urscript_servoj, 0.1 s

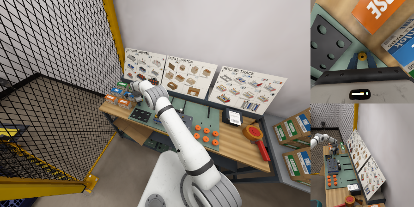R joints -56 71 54 1 55 93, 454 596 808, -1 0 -100, 60 80 0, 27. Torso joints 549. Base. Camera -9 184 1574, 55 28 -79, 46 -89 0
servoj([-0.9838, 1.2376, 0.9485, 0.0094, 0.9559, 1.6185])
rq_move(192)
set_torso([0.549])
set_base([0.000, 0.000, 0.0000])

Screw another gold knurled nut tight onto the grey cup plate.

servoj([-0.9837, 1.2327, 0.9507, 0.0094, 0.9589, 1.6098])
rq_move(252)
